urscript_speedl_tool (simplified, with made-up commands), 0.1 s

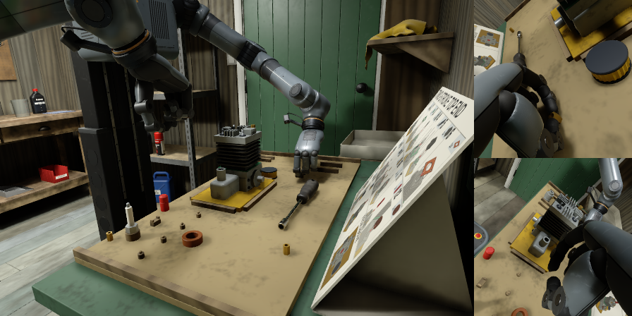R -131 85 511, 0 100 0, 49 0 87, 0, tips 17 34 107, 25 58 109, 6 44 75, -13 40 67. L 180 283 798, 0 100 1, 37 -1 93, 0, tips 17 -34 107, 25 -56 108, 6 -44 68, -13 -40 60. Base. Camera 301, -1 26 96, 100 5 0

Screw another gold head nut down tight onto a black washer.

right: speedl(in_tool([0.000, 0.000, 0.000, 0.00, 0.00, 0.00]), a=5)
right: rq_move(255)
right: set_thumb([0.000, 0.000, 0.000])
right: set_index([0.000, 0.000, 0.000])
right: set_middle([0.000, 0.000, 0.000])
right: set_ring([0.000, 0.000, 0.000])
left: speedl(in_tool([0.003, -0.004, -0.022, 0.00, 0.00, 0.00]), a=5)
left: rq_move(254)
left: set_thumb([0.000, 0.000, 0.000])
left: set_index([0.000, 0.000, 0.000])
left: set_middle([0.000, 0.000, -0.015])
left: set_ring([0.000, -0.005, -0.010])
set_base([0.000, 0.000, 0.00])
